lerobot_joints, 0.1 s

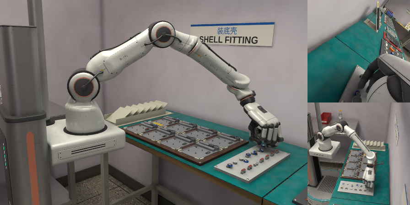R joints 23 51 74 -61 53 78, 701 -389 9, 0 0 -100, 11 -99 0, 8, tips 25 45 155, 25 88 156, 9 62 105, -14 57 94, -30 55 84. Torso joints 484. Base. Camera -341 -998 456, 58 78 -23, 81 -59 2
{"j1.pos": 23.2, "j2.pos": 50.9, "j3.pos": 74.2, "j4.pos": -61.2, "j5.pos": 53.1, "j6.pos": 77.7, "grip.pos": 6, "thumb_x.pos": 24.7, "thumb_y.pos": 45.1, "thumb_z.pos": 154.8, "index_x.pos": 25.2, "index_y.pos": 88.2, "index_z.pos": 156.3, "middle_x.pos": 9.3, "middle_y.pos": 61.5, "middle_z.pos": 105.2, "ring_x.pos": -13.9, "ring_y.pos": 57.1, "ring_z.pos": 93.6, "little_x.pos": -30.1, "little_y.pos": 55.5, "little_z.pos": 84.2, "t1.pos": 484.0, "forward.pos": 0.0, "left.pos": 0.0, "turn_left.pos": 0.0}

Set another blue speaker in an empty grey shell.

{"j1.pos": 23.1, "j2.pos": 51.3, "j3.pos": 73.9, "j4.pos": -61.6, "j5.pos": 53.0, "j6.pos": 78.4, "grip.pos": 4, "thumb_x.pos": 24.9, "thumb_y.pos": 45.5, "thumb_z.pos": 154.9, "index_x.pos": 25.3, "index_y.pos": 83.2, "index_z.pos": 156.3, "middle_x.pos": 9.2, "middle_y.pos": 61.5, "middle_z.pos": 105.3, "ring_x.pos": -14.0, "ring_y.pos": 57.2, "ring_z.pos": 93.0, "little_x.pos": -30.5, "little_y.pos": 56.1, "little_z.pos": 83.7, "t1.pos": 484.1, "forward.pos": -0.1, "left.pos": 0.0, "turn_left.pos": 0.0}
